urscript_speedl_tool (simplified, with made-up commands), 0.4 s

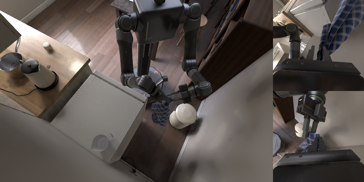R 195 784 288, 70 70 -17, 23 -44 -86, 4. L 220 832 319, -88 46 -11, 32 41 -86, 27. Camera 1103, 1 92 40, 100 -1 0

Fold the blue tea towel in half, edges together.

right: speedl(in_tool([0.000, 0.000, 0.000, 0.00, 0.00, 0.00]), a=5)
right: rq_move(249)
left: speedl(in_tool([-0.002, -0.001, -0.028, 0.00, 0.00, 0.00]), a=5)
left: rq_move(193)
